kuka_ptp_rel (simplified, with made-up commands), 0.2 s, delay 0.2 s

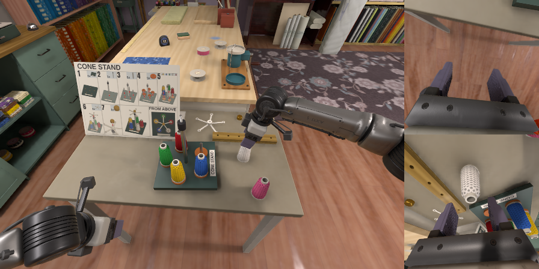R joints 91 55 -94 91 -86 74 -16, 585 -334 122, 13 16 -98, -78 63 0, 57. L joints 99 47 -110 127 69 -66 61, 455 165 99, 30 -12 -95, -41 -91 -1, 66. Torso joints 576. Base. Head -20 47. Camera 235 -27 605, 64 -23 -73, -34 -94 0

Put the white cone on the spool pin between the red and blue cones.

R: PTP_REL {A1 -1.94, A2 -0.25, A3 -0.36, A4 -0.51, A5 -1.03, A6 -1.94, A7 -0.25}
